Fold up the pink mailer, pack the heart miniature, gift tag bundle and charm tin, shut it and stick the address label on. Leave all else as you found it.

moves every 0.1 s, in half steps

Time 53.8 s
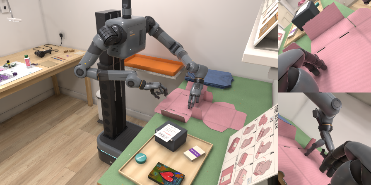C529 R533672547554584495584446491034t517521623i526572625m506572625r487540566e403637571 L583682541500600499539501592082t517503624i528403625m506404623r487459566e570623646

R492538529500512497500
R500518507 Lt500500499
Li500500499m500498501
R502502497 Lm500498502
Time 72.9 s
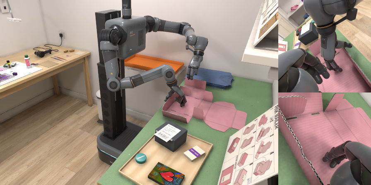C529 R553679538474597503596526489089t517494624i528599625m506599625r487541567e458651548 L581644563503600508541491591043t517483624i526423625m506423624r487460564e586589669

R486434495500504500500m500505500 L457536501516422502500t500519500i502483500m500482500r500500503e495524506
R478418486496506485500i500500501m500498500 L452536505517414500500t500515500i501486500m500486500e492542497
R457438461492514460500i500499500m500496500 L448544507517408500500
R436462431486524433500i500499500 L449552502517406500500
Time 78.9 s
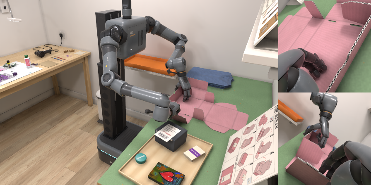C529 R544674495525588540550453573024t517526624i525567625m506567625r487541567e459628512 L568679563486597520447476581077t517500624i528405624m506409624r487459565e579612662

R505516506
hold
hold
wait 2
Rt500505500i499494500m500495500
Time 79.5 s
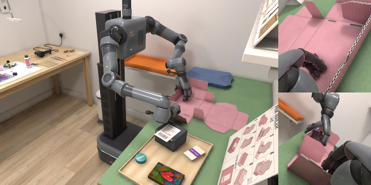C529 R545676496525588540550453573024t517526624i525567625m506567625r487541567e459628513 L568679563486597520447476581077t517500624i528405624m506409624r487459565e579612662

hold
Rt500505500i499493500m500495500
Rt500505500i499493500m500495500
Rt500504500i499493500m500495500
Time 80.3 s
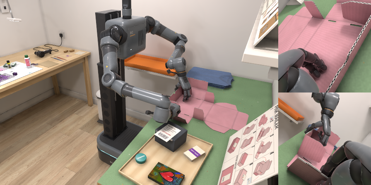C529 R545676496525588539550453573001t517536624i524553625m506554625r487541567e459628513 L568679563486597520447476581077t517500624i528405624m506409624r487459565e579612662

Rt501511496i499494497m500495497r500500499
Rt503524489i499487494m500490493r500500497
Rt505533482i499482491m500486490
R505494504495500504500t505531484m500486492r500500497
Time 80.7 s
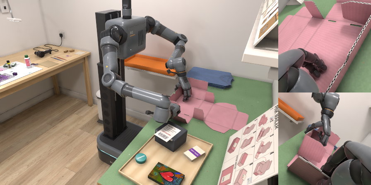C529 R545676496525589539551454573000t517539623i524552624m506553624r487541564e459628513 L568679563486597520447476581077t517500624i528405624m506409624r487459565e579612662

R511476513487500508500t505531484i499482492r500500497
R516460522481500513500r500500497
R520454530475500517500m500485492r500500497
R526454536473500517500
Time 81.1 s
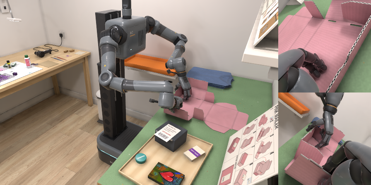C529 R548668501515596524554472579000t517540623i524553625m506553624r487541560e455627512 L568679563486597520447476581077t517500624i528405624m506409624r487459565e579612662

R530454544472500519500t505530485i498481491r500501497
R534458552472500519500
R538466557470500520500
R538476560472498519500m500485491r500501498
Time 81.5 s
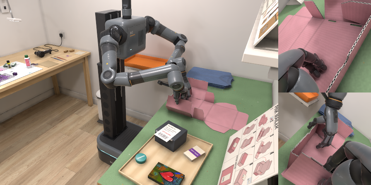C529 R554660511500600502557498582000t516540623i524553625m506554624r487542558e458623509 L568679563486597520447476581077t517500624i528405624m506409624r487459565e579612662

R540486561475498517500
R538496560479500515500
R535506555483500513500
R526512539490498507500
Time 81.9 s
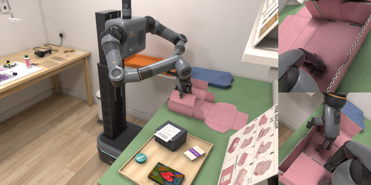C529 R562657522489598486555517581000t516540623i524553625m506554624r486543557e469621509 L568679563486597520447476581077t517500624i528405624m506409624r487459565e579612662

R513512519 Lt500499500i500502501m500501500
hold
R503512500503500500500
hold
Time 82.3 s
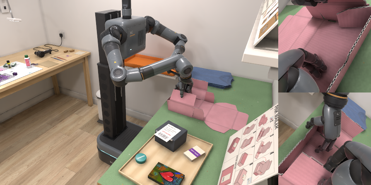C529 R562657524489598485556519581000t516540623i524553625m506554624r486543557e471621509 L568679563486597520447476581076t517500624i528405625m506410624r487459565e579612662

hold
R501510498t506528487
R500510497t503514495i499491496m500493496 Li500501500m500499500
R499508494508500499500t500499500i500501500m500500501 Lt500503500i500499500m500496500r500501501
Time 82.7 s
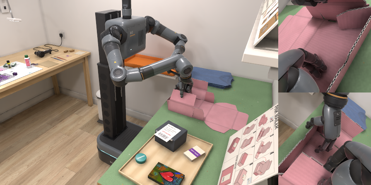C529 R562657524489598485555518581000t516539623i524553625m506554625r486543557e471621509 L568679563486597520447476581076t517500624i528405624m506409624r487459565e579612662

R499502492510500497500m500501500 Lt500505500i500497500m500492500
R495492489511500495500t500499500i500501500m500502500 Lt500505500i500496500m500492500
R497476490509500494500t500499500i500501500m500502499 Lt500503500m500493500r500500501
R501462496509498494500t500498499i500503499m500503499 Li500496500m500493500
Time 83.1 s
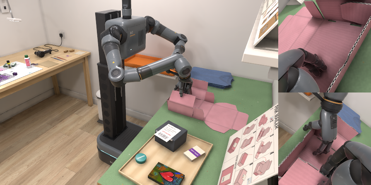C529 R562654522493599491556511582003t516536623i524556625m506557625r486543557e469621509 L568679563486597520447476581084t517505623i528404625m506405624r487460567e579612662

R506456499508498496500t500491500i501511500m500509500r500499504 Li500495500m500492500
R506458502506500499500t501485500i501515500m500513500r500499505 Lm500492500
R506470505i501514500m500513500r500499505 Li501495499
R513484499501500498500r500499505 L500512503i501494498m500492500
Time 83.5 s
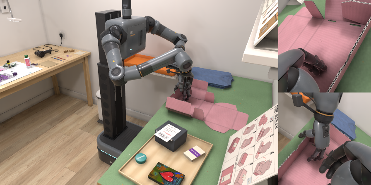C529 R562645524494600494556508583031t517523623i526570625m506570624r487541562e470619508 L568679563486597520447476581086t517505623i528403626m506403624r487460567e579612662

R531500478497500493500m500504500r500499505 L498484506
R551514453497500488500r500499504 L499448502505504504500
R569524436494500481500 L505426484497524500500i500501500m500500501
R578528426493500475500r500500501 L513434468488548499500i500503501m500504500
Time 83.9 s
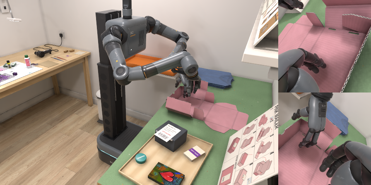C529 R575649513505599491556504582035t517521623i526572625m506572624r487540566e475617509 L568668561488597521457476587091t517505624i529399624m506397625r487460567e581607663

R578536426492498474500 L525460449480574498500m500505500
R569546432492498477500 L535492434474590496500
R544562456495500486500 L538524434474588496500i500501500
R518568481 L535548444475574497500
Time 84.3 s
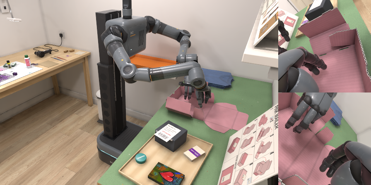C529 R587660501517598488556500583035t517521623i526572625m506572624r487540566e484616512 L575669548499600507517493598088t517505624i528401625m506401625r487460567e583602658

R502546497 L519564467484544498500e493516463
R497516500497500498500 L505572489e489524477
L499564502498502499500
L500546503
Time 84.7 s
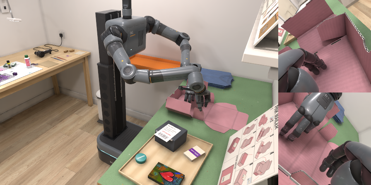C529 R587663500518597487556501583035t517521623i526572625m506572624r487540566e484618513 L577682544500600501529499596088t517505624i528401625m506401624r487460567e581606652

L500526503
hold
hold
R501520498501502498500t500502500i500498500m500498500 L500520503m500500502
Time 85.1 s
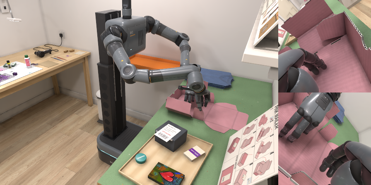C529 R587663501519597486556501583035t517521623i526572625m506572624r487540566e484618513 L577682544501600499529501596088t517506623i528401625m506401623r487460567e581608652

R498538499t500504500i500496500m500496500 L500522503
R498546499
R501542496501502498500i500499500m500499500 Lm500499502
R501528496t501509499i500496499m500496499r500500498 Lm500498502
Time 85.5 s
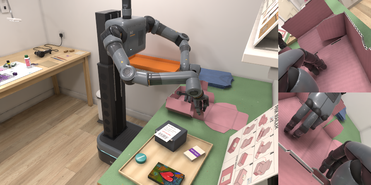C529 R586672501519597487557500582028t517524623i526569625m506569624r487540566e484621515 L576682544501600498529501596088t517506623i528401625m506402624r487460567e580608652

R502512497t500498500i500499500m500500501r500500501
Rt500504499i500497499m500497499r500500499 Lt500498500
Rt499497501i500501501m500502501r500500501 Lm500497502
Rt500500501i500499501m500497500 Lt500498501
Rt500502501i500497501m500496501 Lt500498501m500497502
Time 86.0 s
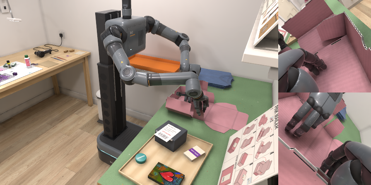C529 R586672501520597487557500582024t517526623i525567625m506567625r487540566e483621515 L576682544501600498529502596088t517506623i528401625m506402624r487460567e580608652

Rt500504500i499494500m500495500 L502524504
Rt500505500i499493500m500494500 Lm500496502
Rt500504500i499493500m500494500
Rt500504500i499494500m500494500 Lt500498500
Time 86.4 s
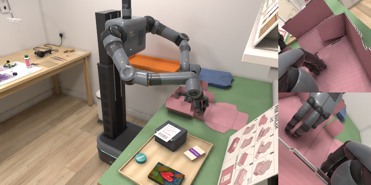C529 R586672501520597487557500582012t517531624i525560625m506560625r487540566e483621515 L576682544501600498530502596087t517506624i528401625m506402625r487460567e580608653

Rt500504500i499493499m500494499 Lm500495501
Rt500504500i499493499m500494499
Rt500504500m500495500 Lm500495501
Rt500505500 Lm500495501
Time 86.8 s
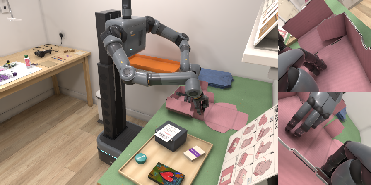C529 R586672501520597487557500582001t517535624i524552625m506553624r487540566e483621515 L577682544501600498530502596087t517505623i528401625m506402625r487460567e580608653

Rt500503499m500499499
Rt501510496i500496498m500496497r500500498 Lm500495501
Rt502517493i499492496m500493495r500500497
Rt502518493i499491496m500492495 Lm500494501
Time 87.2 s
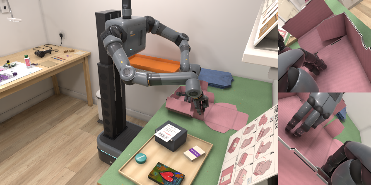C529 R586672501520597487557500582000t517537623i524552624m506552624r487540564e483621515 L577682544501600498530502596087t517505623i528401625m506402625r487460567e580608653

R501502498498500499500m500492496r500500497
R496498502494500491500r500500497
R489494505489500485500e449516488
R484492508487500481500r500500497
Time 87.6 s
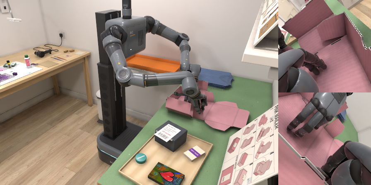C529 R584671502527594481557500582000t517537623i524552624m506552624r487540561e478623514 L577682544501600498530502595087t517505623i528401625m506402625r487460567e580608653

R481492509485500477500 Lm500494500
R479494512484500474500 Lm500493500
R475494514483500473500r500501498
R472496519476500472500 Lt500499501
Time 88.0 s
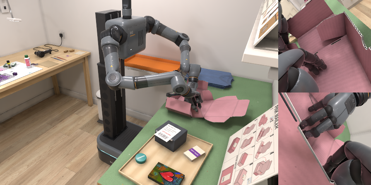C529 R580669504545584468557500582000t517537623i524552624m506552624r487541558e463629514 L576682544500600498530501595087t517505623i528401625m506401624r487460567e581608653

R468498521470500476500
R469500522473498483500t503517494i499491496r500501498
R471504523479498492500
R469506522483498500500
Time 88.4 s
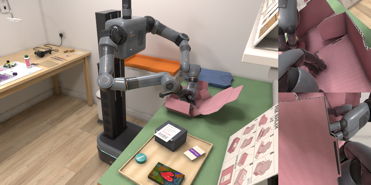C529 R574669509554571454557510582000t517537623i524552624m506551623r487542556e450633518 L576682544500600499530501595088t517505624i528401625m506400624r487460567e581608652

R470510520485500507500 Lt500500499m500496502
R472518519487500508500
R472524519490500507500
R474528516494500505500t503518493i499490496m500496498r500501500
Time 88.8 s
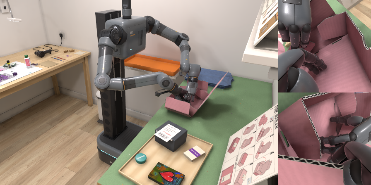C529 R568671513552568448556520581000t517537623i524552624m506549622r486542556e445635520 L576682544501600498530502595088t517505623i528401625m506399625r487460567e580608652

R479530512498500503500 Lm500497501
R484530508499500502500
R489526505 Lm500498501
Ri499489495m500498500
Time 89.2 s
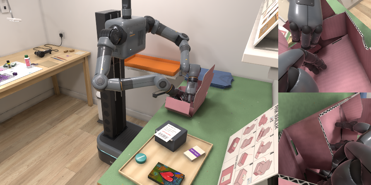C529 R565674515552567447556521580000t517537623i524553625m506549622r486543556e442636522 L576682544501600498530502595088t517505623i528401625m506399625r487460567e580608652

Lt501500500
Lm500499501
hold
R501512496 L504518505t500495500i500503500m500501501
L507488515507500500500t500490500i499509500m500508500
L510450524t500487500i499512500m500512500
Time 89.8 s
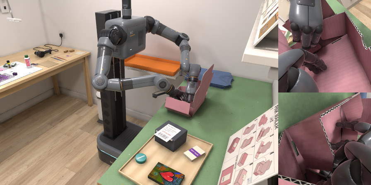C529 R565674515552567447556520580000t517537623i524553624m506550623r486543556e441637522 L577681546500600499530500595081t517501623i528405625m506401625r487460567e581607654

L512408528503502500500t500493500i499510500m500511500
L513388534502502501500t500495500m500505500
L517388545500502503500m500505500e516438553
L527398559496500505500t500491500i500503500m500503500r500500499e508440570
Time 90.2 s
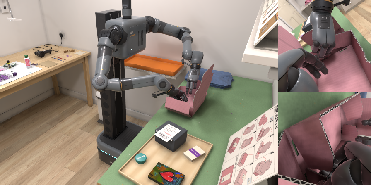C529 R565674515552567447556520580000t517537623i524553624m506550623r486543556e441636522 L580660553500600500531500595063t517492623i527415625m506412625r487460567e585596664

R500512497 L543430588493496510500t501482499i499508500m500507499r500500497e495452595
L556462614491494513500t500501500i500499500m500501500r500499500
L563484627489492515500i500497500r500500501
L567496630488490516500
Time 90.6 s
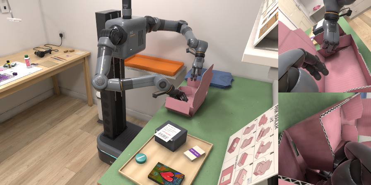C529 R565675515552567447556520580000t517537623i524553624m506550623r486543556e441636522 L591649575493599492527510596055t517487623i527416625m506415624r487459566e581588687

L566512627486486519500i500499500
L560530618482482522500
L537554581483480517500e468506548
L513568539487480511500
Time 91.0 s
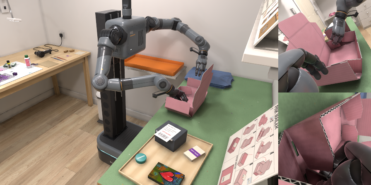C529 R565675515552567447556520580000t517537623i524553624m506550623r486543556e441636522 L602655598482596477512525596060t517492623i527415625m506415625r487460567e573587703

L502548511494488505500
Ri499488495m500498500 L500518500499496502500
L501502498
hold
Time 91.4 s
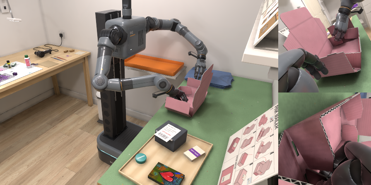C529 R565675515552567447556520580000t517537623i524553625m506550623r486543556e441636522 L602661599481595474507528596060t517492623i527415625m506415625r487460567e571589704

hold
hold
hold
L500500500
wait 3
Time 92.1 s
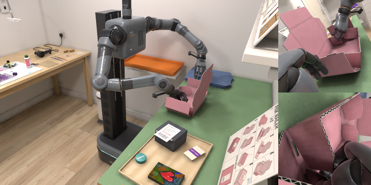C529 R565675515552567447556520580000t517537623i524553625m506550623r486543556e441636522 L602661600481595474507528596060t517492623i527415625m506415625r487460567e571589704

L479506478500488500500
L462508460500476500500
L463504466500478500500
L474498478500484500500
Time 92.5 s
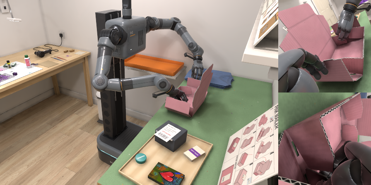C529 R565675515552567447556520580000t517537623i524553625m506550623r486543556e441636522 L596662594484595472495527596060t517492623i527415625m506415625r487460567e571586705

L483498485500486500500
L484498488498486499500e504470498
L487498491498486499500e500480500
Ri499487494m500498499e503500500 L481496489500486500500e494504508
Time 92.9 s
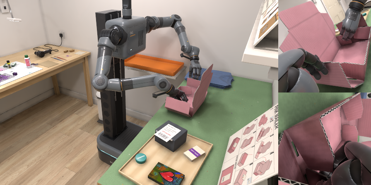C529 R565675515552567447556520580000t517537623i524553625m506550623r486543556e441637522 L593661592488595471485527595060t517492623i527416625m506415625r487460567e572581704

L472500484499486502500e484540515
Re503504507 L468500482497484500500e474566523
L473502483497478500500e467578525
L477502484497476498500e467576518
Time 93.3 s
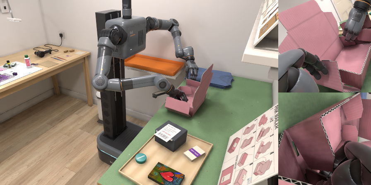C529 R565675515552567447556520580000t517537623i524553624m506550623r486543556e441637523 L586661589491595469472528592060t517492623i527416625m506415625r487460567e567593709

L472500480497472498500i500499500e459588512
L460502471498460496500e440626501
L451504465497448493500e422654478
L454508462500442490500e419654449
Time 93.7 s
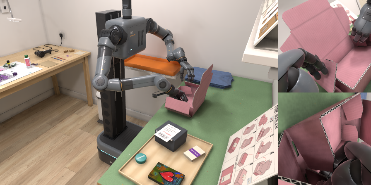C529 R565675515552567447556520580000t517537623i524553624m506550623r486543556e441637523 L579661583503594466448530580060t517492623i527415625m506415625r487460567e555618709

L459512461502442487500e424636425
L470520463506448485500e438606415
L478524469507456483500e454576417
L486526475509468484500
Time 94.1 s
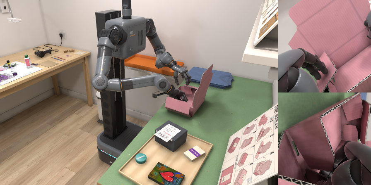C529 R565675515552567447556520580000t517537623i524553624m506550623r486543556e441637523 L573664577525593474424536555061t517492623i527415625m506415625r487460567e541641693

L498524479508478489500
L510518483
L518516486504498501500i500501500
L525516486505500504500i500502500
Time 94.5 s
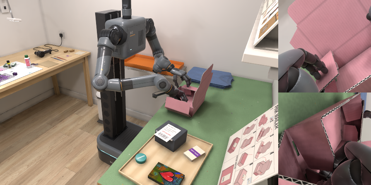C529 R565675515552567447556520580000t517537623i524553624m506550623r486543556e441637523 L574666573532592479421539548061t517492623i527413625m506415625r487460567e540645685

L525518486505502506500
L525518486506502509500
L524518488507500510500m500500501
Ri499487494m500499500 L520518490t500498500
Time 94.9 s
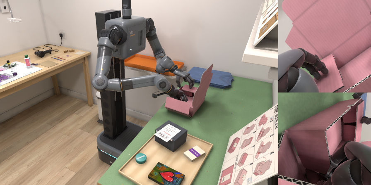C529 R565675515552567447556520580000t517537623i524553624m506550623r486543556e441637523 L578668571529594482420534549061t517493623i527415625m506415624r487460567e542645681

L514518495505502506500
L508518499504502508500t500497501
L504518501504502508500m500500502
Lt500496501
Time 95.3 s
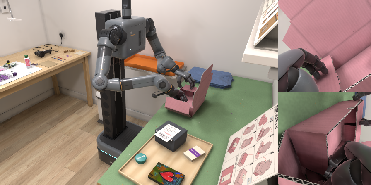C529 R565675515552567447556520580000t517537623i524553624m506551624r486543556e441637523 L579668571527595483419532549061t517493624i527415625m506415623r487460567e543645680

hold
hold
Rt502511497i499492497 L509518501509502514500t500496500m500501502
Rt500502500i500499500m500499500 L509516504515504523500
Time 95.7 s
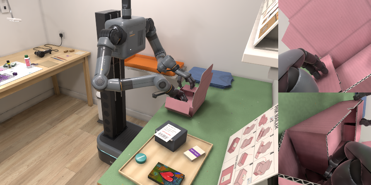C529 R565675515552567447556520580000t517537623i524553625m506551624r486543556e441637523 L579667571523596485418527551061t517492624i527415625m506414624r487460567e543645680

Rt500499500i500501500m500501500 L512512504519506531500
R501506498t500499500i500502500m500502500 L513510502525506538500t500497499e535488469
R498486503t500499500i500502500m500503500 L515510503529512541500m500501503
R490460510t500498500i500503500m500503500 L514510505528522540500
